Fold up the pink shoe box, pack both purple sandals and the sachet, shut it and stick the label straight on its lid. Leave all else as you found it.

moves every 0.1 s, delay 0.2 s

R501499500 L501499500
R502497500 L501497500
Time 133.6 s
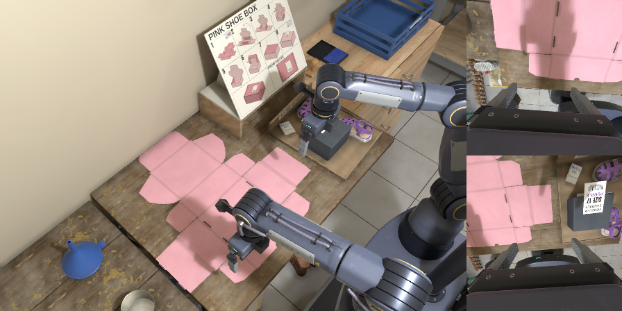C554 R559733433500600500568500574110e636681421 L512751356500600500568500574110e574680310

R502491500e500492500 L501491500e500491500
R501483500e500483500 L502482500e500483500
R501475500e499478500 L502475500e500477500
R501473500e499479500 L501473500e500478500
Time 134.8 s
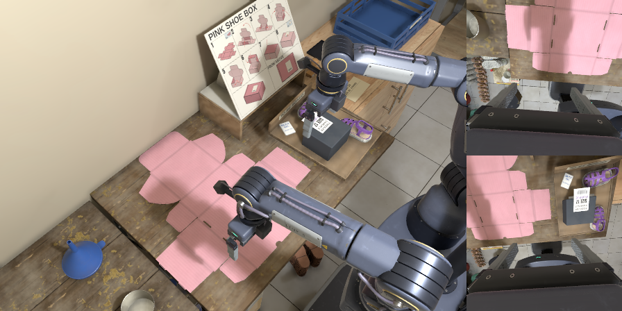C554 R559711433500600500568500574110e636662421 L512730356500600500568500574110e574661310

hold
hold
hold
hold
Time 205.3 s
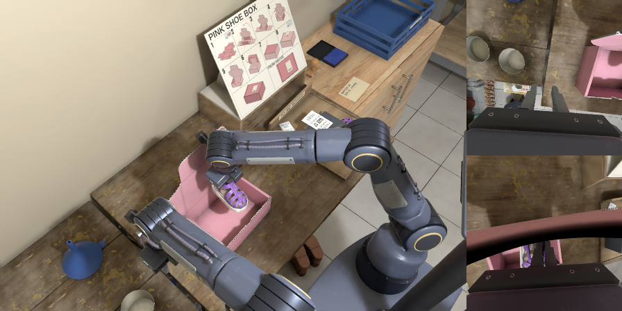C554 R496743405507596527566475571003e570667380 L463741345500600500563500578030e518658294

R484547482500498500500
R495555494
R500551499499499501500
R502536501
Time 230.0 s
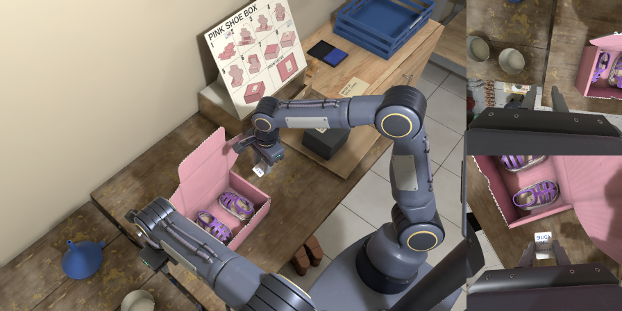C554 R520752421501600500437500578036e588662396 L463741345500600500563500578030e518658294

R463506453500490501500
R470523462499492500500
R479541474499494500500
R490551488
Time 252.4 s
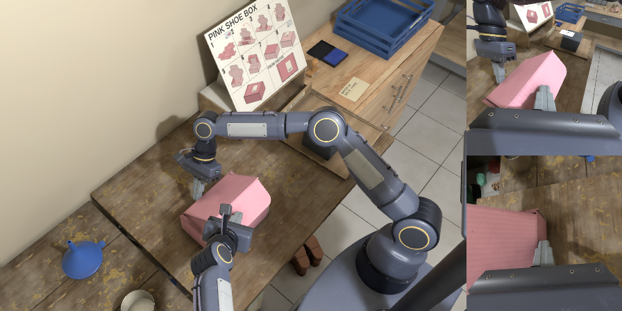C554 R474763403485588454424519562000e560698418 L505739377525558578595500470000e497683257

L494508506
L496507505
L498508503
L501512500
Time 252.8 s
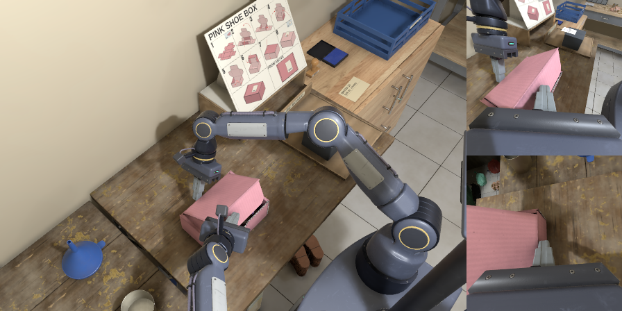C554 R474763403485588454424519562000e560698418 L502744379525557578595499469000e493685260

L503516498
L504518497
L504517496
L504515497
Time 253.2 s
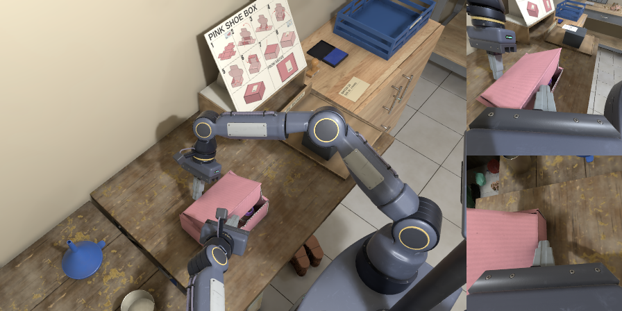C554 R474763403484588455424518562000e560698418 L503748379526557578595500469000e491687260

L504511497
L506503494
L509496492
L507495494
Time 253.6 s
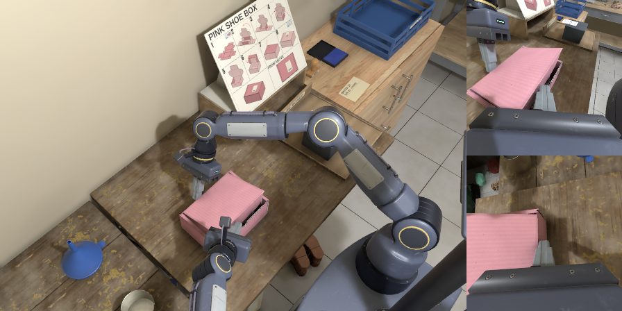C554 R474763403484588455424519562000e560698418 L505754377526557578595500469000e489690260

hold
hold
hold
R511484519500504500500 L498480503
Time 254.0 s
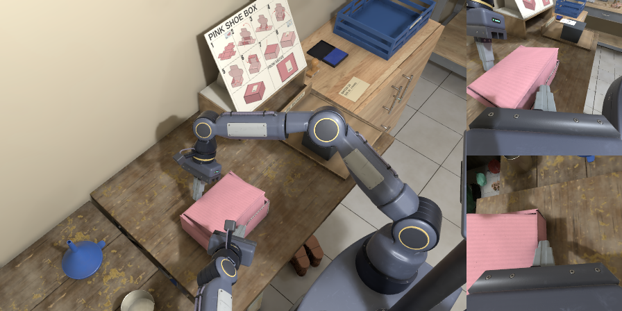C554 R474763403485588454424519562000e560698418 L507754375525558578595500470000e492688258

R522468538500508498500 L494464507499500501500
R533463546501517492500 L490465514495499502500
R536470541502525485500 L486476519491498503500
R530480530501526483500 L485489519490498503500
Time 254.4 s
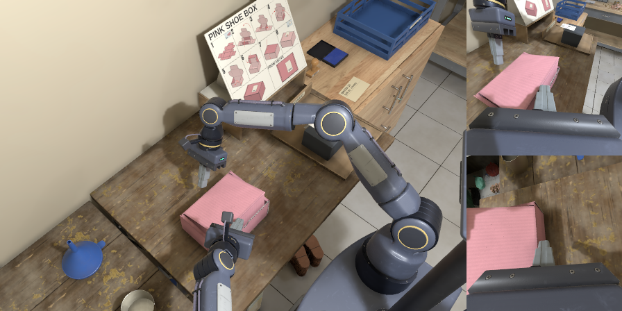C554 R480755413483588456430521568000e564694420 L505745377524559577595500470000e495685258

R524487520501523484500 L487499517490498503500
R521491514501520486500 L490505514490498503500e485503525
R523490515502522484540 L493507509492498503500e477516514
R529488519502529480540 L499512502496498502500e483515505
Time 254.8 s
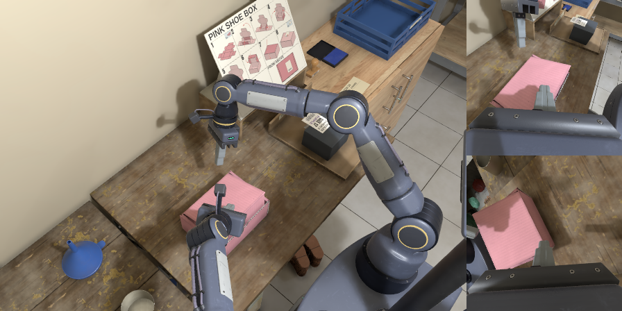C554 R491747424489592463464531588000e571687421 L499741385520570568596500473000e498675270

R533487522502533477540 L505516496
R538487525502535476540 L508517493
R540490528503535477531 L506517494
R544492534505536477500 L506519495
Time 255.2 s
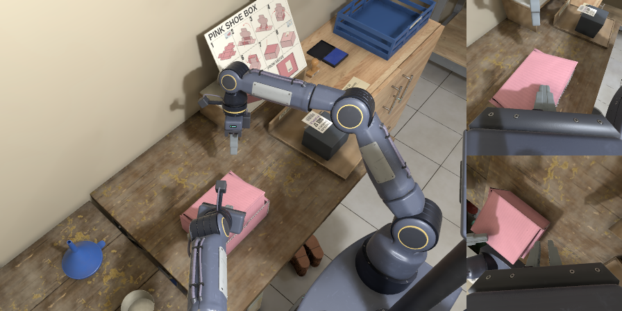C554 R503742433501594467512532594022e573683419 L499747386517574565597500475000e491680273

R547495539507534478500 L505519496
R550499543508532480500 L504519496e491508503
R552501545510531482500 L503517497e489511502
R552501546511530482500 L503513498e491510502
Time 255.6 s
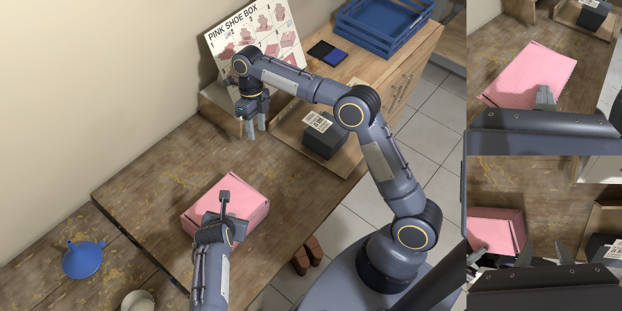C554 R521740448516594471564513576046e576683420 L500754384517574565597500475000e490681273

R551501544512530483500 L502507499e494507502
R550502544514530483500
R547504541516532483500
R539507535518533483500
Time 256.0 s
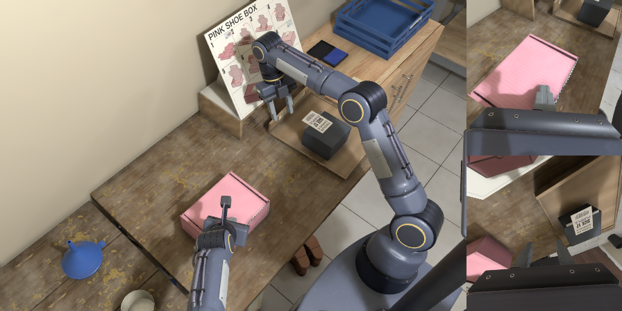C554 R542740467527593476590484541046e580683424 L501759383517574565597500475000e487684273

R530510526519533484500
R522512519521533484500
R516513513521531486500
R511513509519527488500
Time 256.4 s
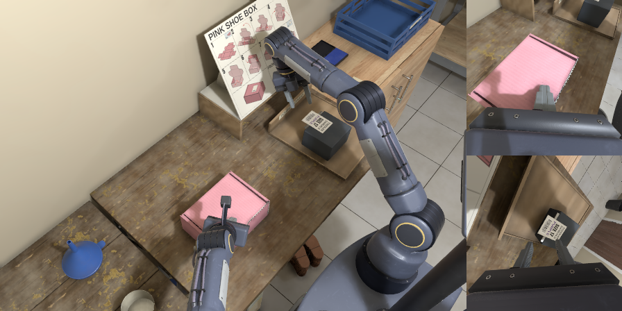C554 R557744481540590484590458488046e580686427 L501759383517574565597500475000e487685273

R509516507515523490500
R506518504511516493500
R504516502506509496500
R502513500
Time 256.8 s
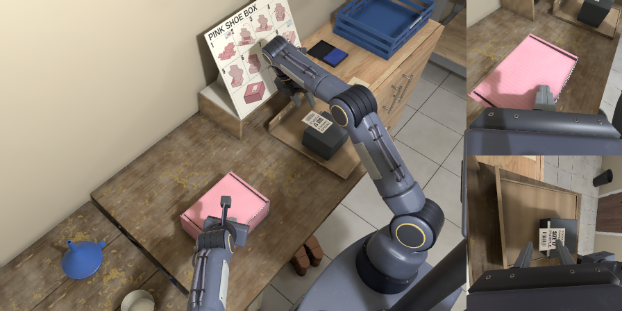C554 R561750485550586489570453447046e576689426 L501759383517574565597500475000e487685273

R501508500
hold
R500500499
hold
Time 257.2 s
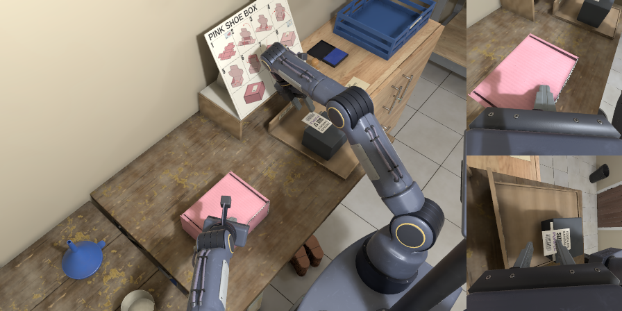C554 R561755485551585489566453442046e574691427 L501759383517574565597500475000e487685273

hold
hold
hold
R500500499
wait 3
R505504496 L502496499500499500500
R509510492 L502490498
R511512491501500500500 L498481494500499500500
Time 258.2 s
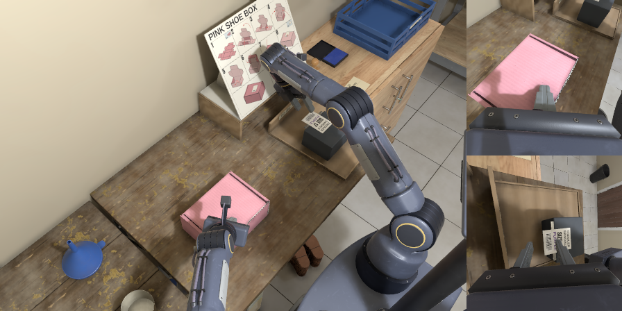C554 R561755485551585489566453442046e574691427 L501759383517574565597500475000e487685273

R511512491 L492475490
R511507490 L491476489
R511500491500500500500 L493482491
R508494494 L496488494
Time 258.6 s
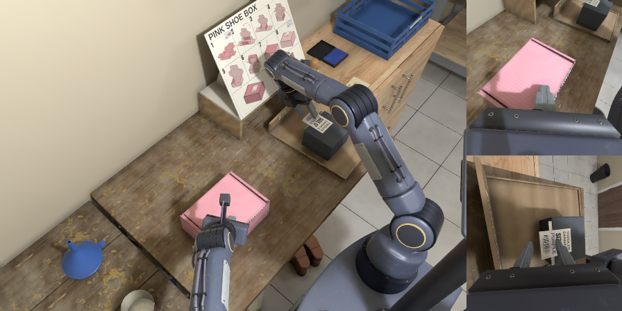C554 R565760482551585490566453442046e576687425 L500752381516574565597500476000e490683269

R504490497 L498493497
R501489499
R500490500500500500460 L500499499
R500495500500500500460
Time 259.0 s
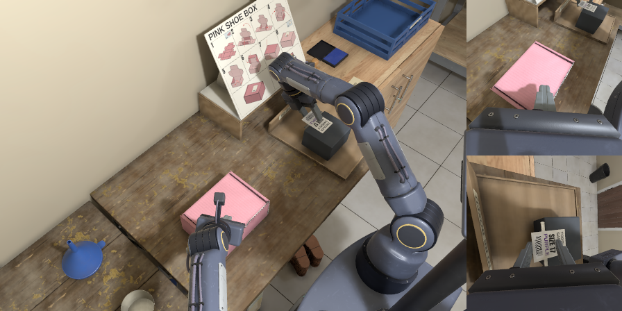C554 R568759479551585490566453442046e578683423 L497747379516574565597500476000e492683265

R499499500500500500460
R499501501
R499502501
R500501500500500500467
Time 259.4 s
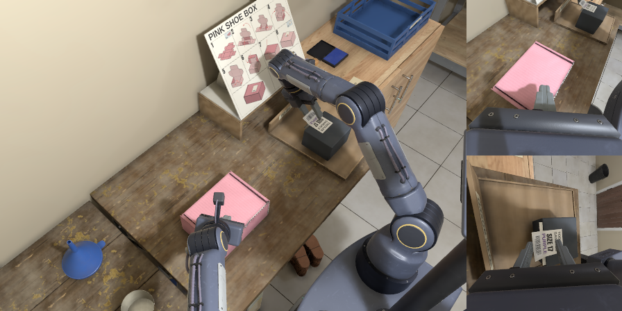C554 R567757480551585490566453442046e578683423 L497747378516574565597500476000e492684265

hold
hold
hold
hold
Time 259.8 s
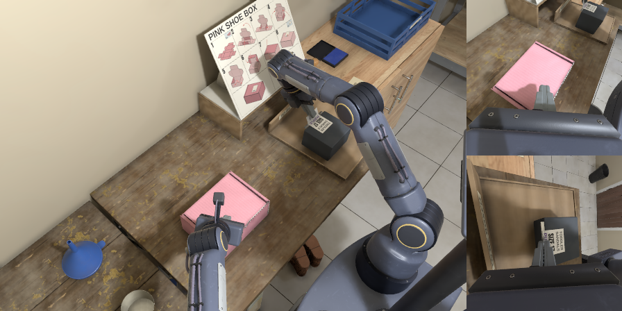C554 R567757480551585490566453442000e577684423 L497747379516574565597500476000e492684265

R502496499
R503492498
R505487496
R506484495
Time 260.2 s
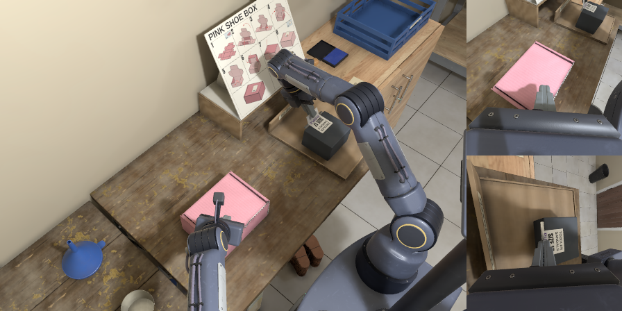C554 R567756480551585490566453442000e578684423 L497747379516574565597500476000e492684265

R507481494
R507479493
R507475494
R505475496
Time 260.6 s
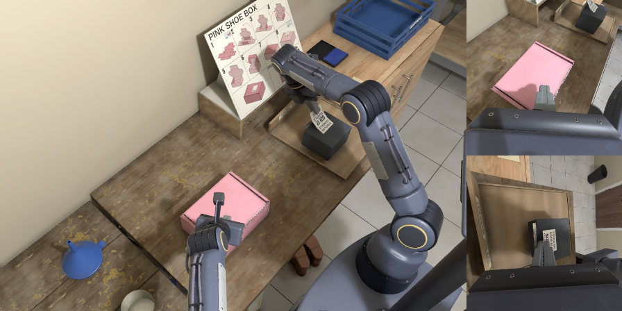C554 R569749478551585490566453442000e580680421 L497747379516574565597500476000e492684265

R503479497
R502484498
R502492499
hold
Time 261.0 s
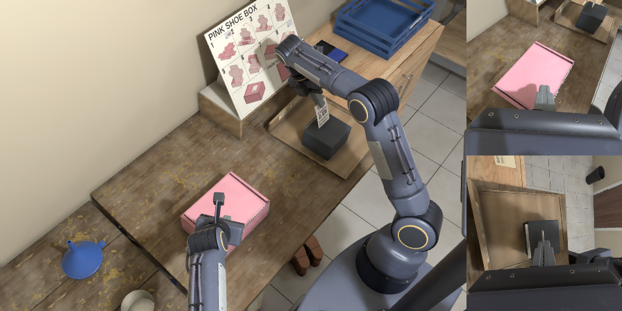C554 R570740476551585490566453442000e583676418 L497747378516574565597500476000e492684265

hold
hold
R489496487500486502500e506488488 L490495480496486499540
R477494476501472503500e512476474 L479491460492473498540
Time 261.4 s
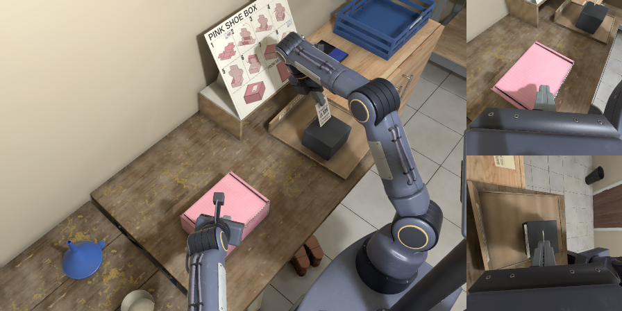C554 R571739477551585490566453442000e583676418 L497747379516574565597500476000e492684265

R472491469502465504500 L475490449491467498540e562465477
R473492472502467504500 L476492452491468497540e546484478
R471494472501467504500 L475492452491467497540e536494478
R470494471500465505500 L475490449491466497540e533497479
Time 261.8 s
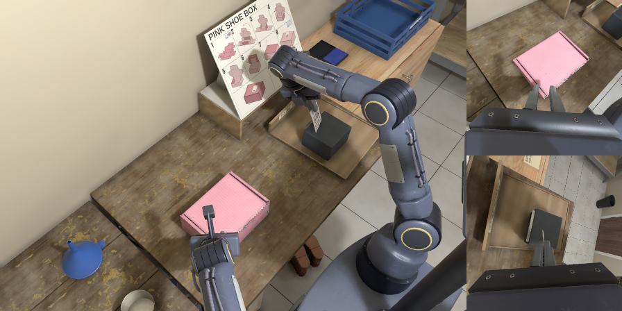C554 R562737467548587510585457470000e587668409 L489744363496580559599497512028e509673258

R470495470499465505500 L477490451491468498540e528497484
R470496470499465505500 L480491456492471498540e522498490
R470498470499465504500 L484493466493477498532e515498495
R470499470499465504500 L488494473495482499500
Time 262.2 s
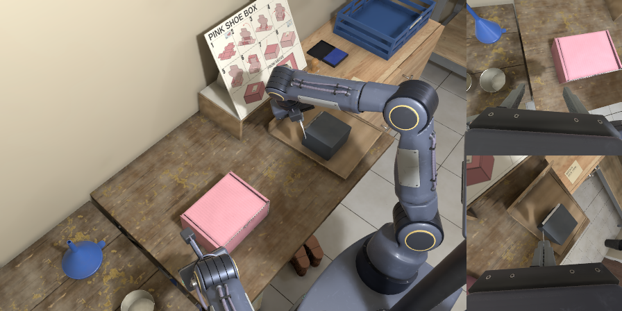C554 R549735455532590530592463514000e595661401 L479741343476588542584497555085e523671249

R471500471498465504500 L492496481497488500500
R471499470498464503500 L495497488498492500500
R471499470498465502500 L498498494
R470500470499465502500 L500499498499499500500
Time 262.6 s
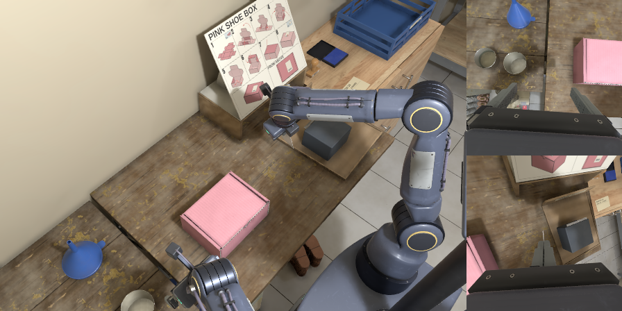C554 R537735443509592539574468559000e602658397 L474739333469590530568500573110e528671247

R470500470499465502500 L501499499
R471499470499464501500
R471499470499464500500
R471500470500465500500
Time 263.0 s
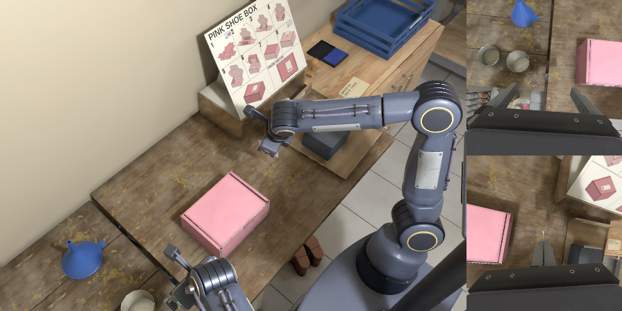C554 R524735430487592537536470588000e605657396 L474739332469591528567500574110e529670248

R470501469500464501500
R471501470500465501500
R471501470500465500500
R471501470501464500500
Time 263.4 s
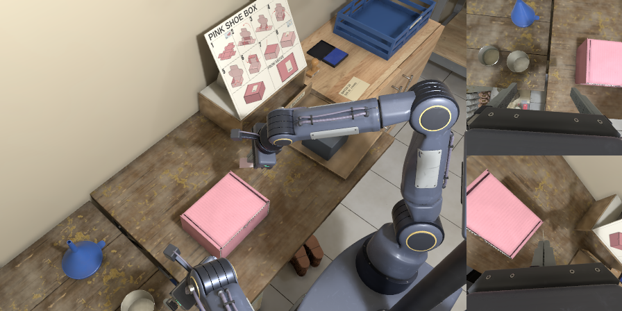C554 R511735418471592526488470595000e603658398 L474739332469591528567500574110e529671248

R474502473501467501500
R477502475500471501500
R482504480500477501500
R486506484500482501500
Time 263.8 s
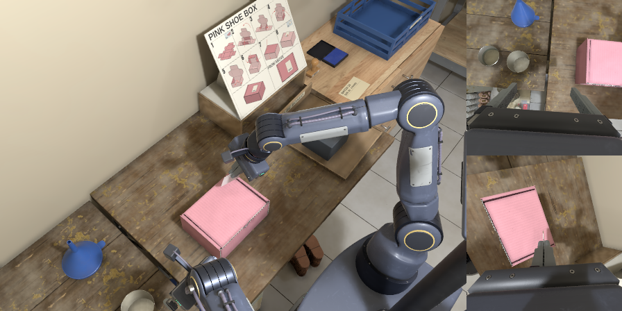C554 R499736406462592510445469578000e598660401 L474739332469591528567500574110e529671248

R493507492500489500500
R498508497
R501505500
hold
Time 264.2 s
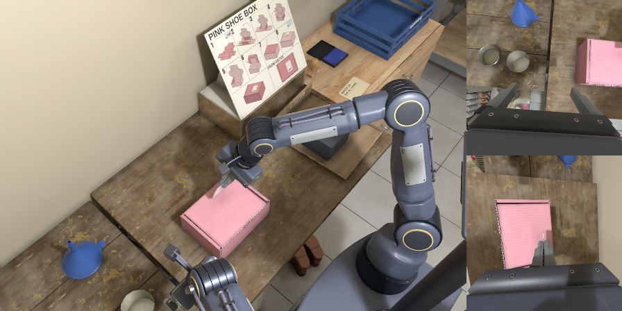C554 R494739400461592501429469564000e593663405 L474739332469591528567500574110e529671248

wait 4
R502499500
hold
hold
R503504499500500501500
R505509498
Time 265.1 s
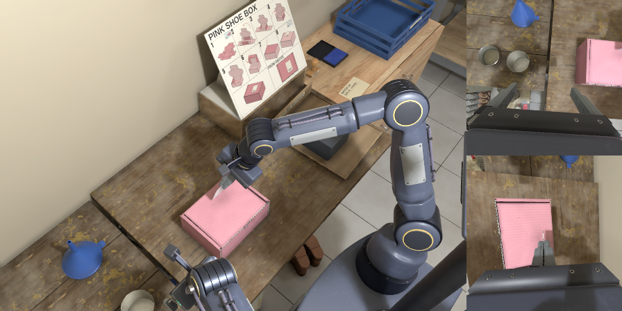C554 R494740400461592501429469564000e592664405 L474739332469591528567500574110e529671248

R507511496500500501500
R509511493
R511512491
R513514490
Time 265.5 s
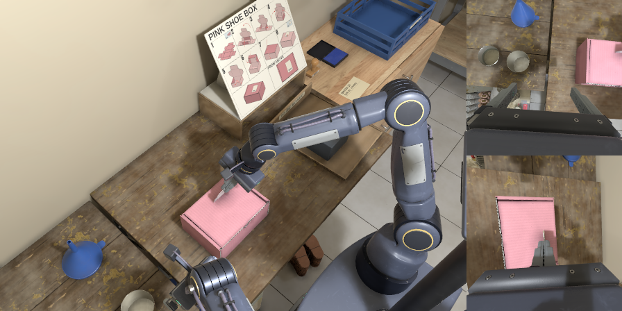C554 R496743399460592501430468564000e593663405 L474739332469591528567500574110e529671248

R512516490
R510518491
R507517493
R505515496
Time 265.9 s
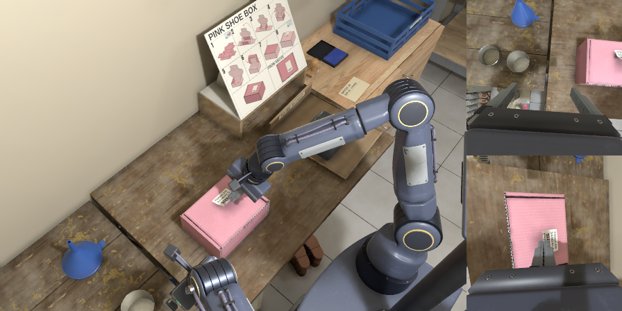C554 R500750395460592501430468564000e594662404 L474739332469591528567500574110e529671248

R504512498
R502509499500500500530
R502505500
hold
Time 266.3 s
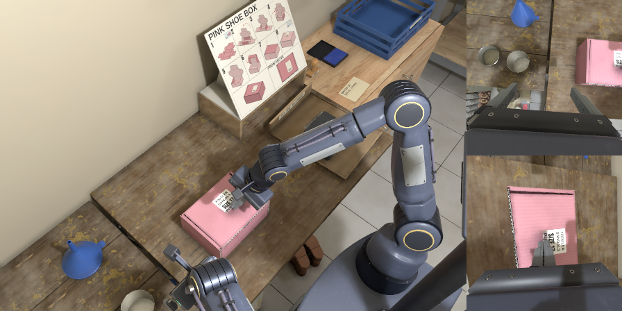C554 R502756394460592501430468564000e593663403 L474739332469591528567500574110e529670248

hold
hold
hold
R501499500500500498500
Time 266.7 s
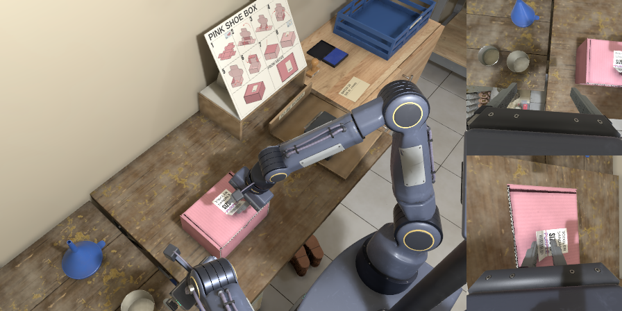C554 R502757394460592501430468564030e592663403 L474739332469591528567500574110e529671248

R501501500498501487500
R502503500495502475500
R503504500493502467500
R503504500494502468500
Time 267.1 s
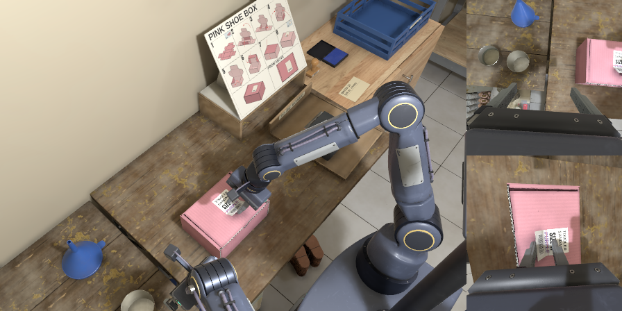C554 R502758394471596500427478565030e590664404 L474739332468591528567500574110e529671248

R502505499497501480500
R502506499
R503504500
R503504500500500500519
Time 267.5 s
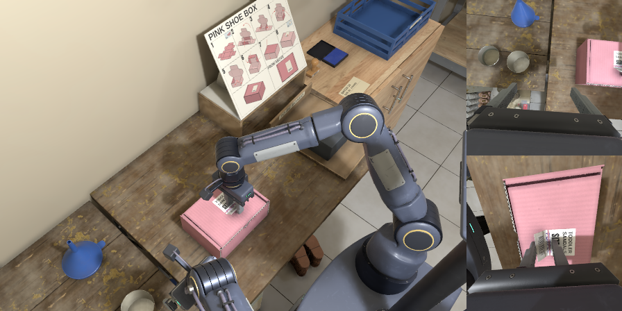C554 R502759394507600494426510567030e572674405 L474739332469591528567500574110e529671248

R504503498
R506503497
R506503496
R506503497499500500500
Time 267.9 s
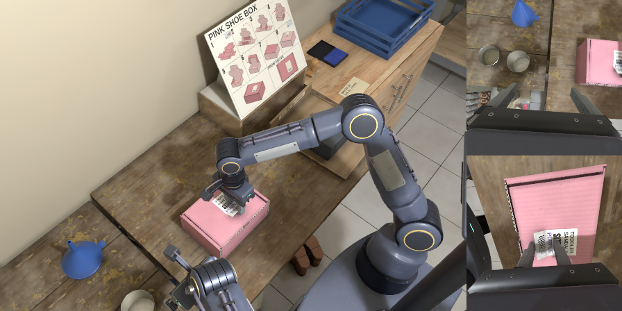C554 R503759393507600494426509567044e572674405 L474739332469591528567500574110e529671248

hold
hold
hold
R502500500501500500500
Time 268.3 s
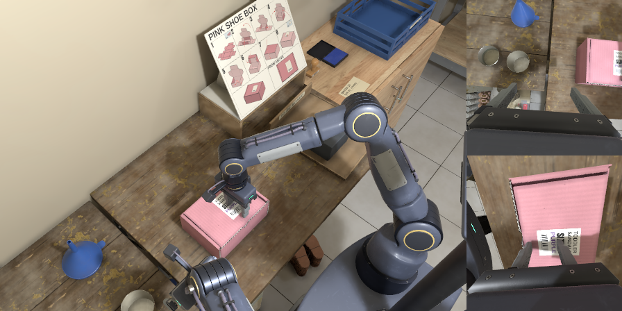C554 R504759393506600494426509567050e573673404 L474739332469591528567500574110e529671248

R500497502503500503500
R491496510507500508500
R483497518511500512500
R486503514509500510500
R495507506505500506500
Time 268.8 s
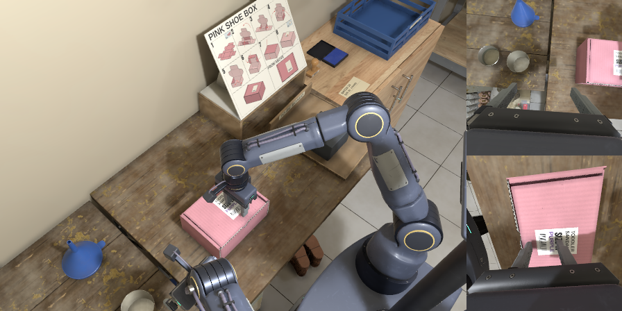C554 R502759394501600499426502567049e575672403 L474739332469591528567500574110e529671248

R501506501
R501505501499500500500
R501505501494500493500
R501504501489500488500
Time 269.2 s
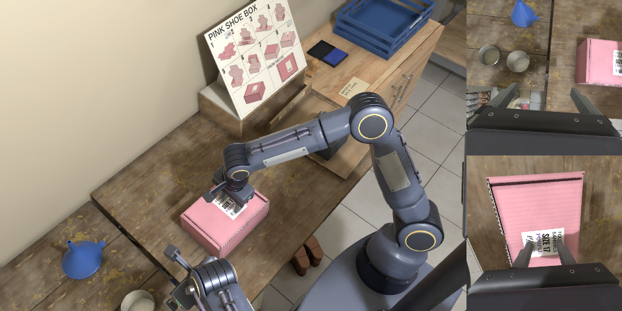C554 R499759398491599507427489567049e575671402 L474739332468591528567500574110e529670248

R501503501491500491500
R501502500
R502500500500500500500
R502497500502500502500
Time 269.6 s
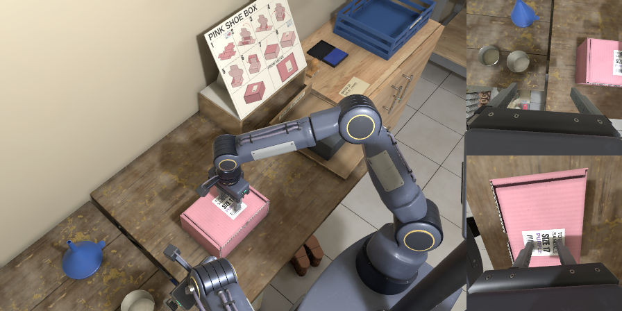C554 R498759398503600496426505567049e571676405 L474739332469591528567500574110e529670248

R502496500
hold
hold
hold
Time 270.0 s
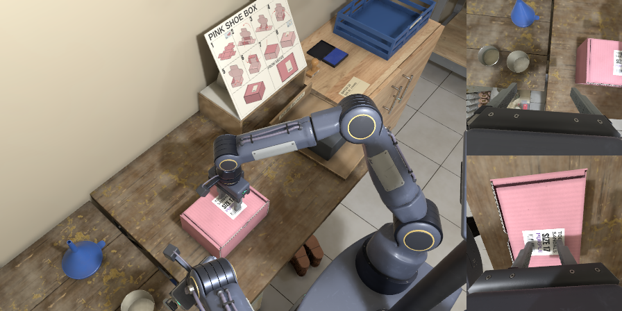C554 R499759398502600498426503567049e572675404 L474739332469591528567500574110e529671248

R506478500505501506500
R512459502509504511540
R525457508509510514540
R536469517507516514540
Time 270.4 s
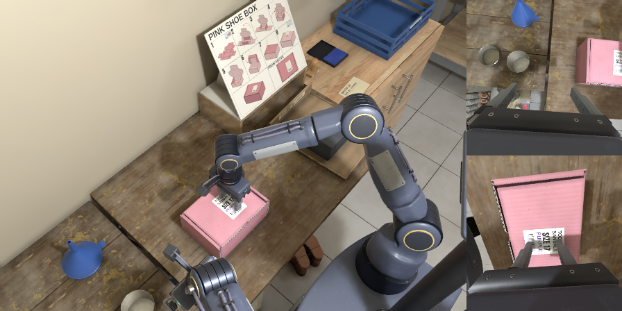C554 R499756398499600500426499568049e574672404 L474739332469591528567500574110e529671247

R543478524505519514540
R546482526504521514540
R546484526503521514531
R544484525503520514500
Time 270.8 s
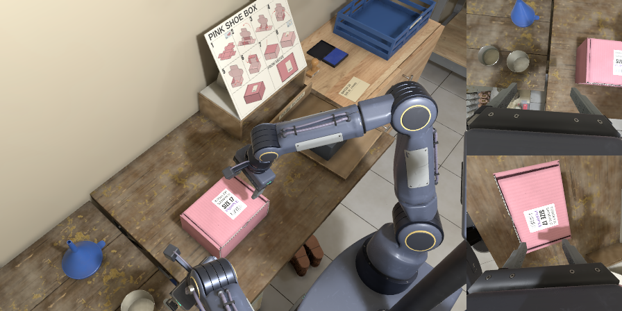C554 R512742404480597514444478579079e598660400 L474739332469591528567500574110e529671248

R541485524503519512500
R537487521503517510500
R529490516502513508500
R523492512502510507500
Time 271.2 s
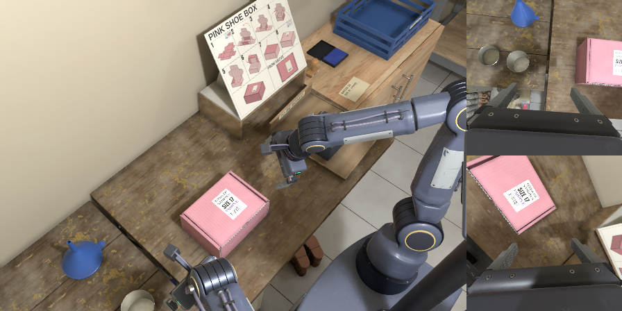C554 R530735415467591525475466590110e623656396 L474739332469591528567500574110e529670248

R515494508501507504500
R509496505501504502500
R505498502500502501500
hold
